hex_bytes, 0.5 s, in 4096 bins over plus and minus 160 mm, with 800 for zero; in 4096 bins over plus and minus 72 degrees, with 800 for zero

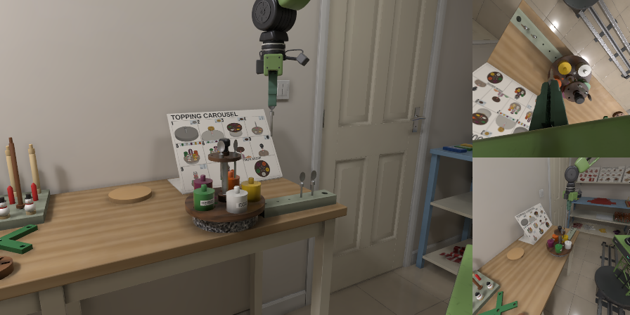R 100 70 885, 0 100 1, -11 1 -99, 3. Base. Camera 376, 0 23 97, 100 0 0

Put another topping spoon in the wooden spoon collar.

49D9A67047FB802BCFFFF800800800
